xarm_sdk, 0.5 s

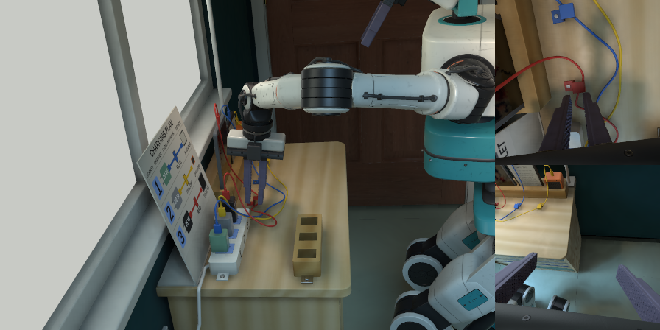R 327 -250 278, 46 23 -85, 19 -97 -17, 128. L 507 254 31, 13 3 -99, -97 -22 -13, 19. Camera 34 1361 709, 36 -82 -44, -93 -35 -10
right.set_servo_cartesian([326.6, -250.4, 277.7, -169.1, -29.6, 5.4])
right.set_gripper_position(850)
left.set_servo_cartesian([507.4, 253.5, 30.8, -172.5, -0.2, -77.2])
left.set_gripper_position(124)

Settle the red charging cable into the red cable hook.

right.set_servo_cartesian([326.6, -249.9, 277.5, -169.1, -29.5, 5.4])
left.set_servo_cartesian([509.1, 255.1, 13.3, -173.2, 0.0, -77.2])
left.set_gripper_position(0)
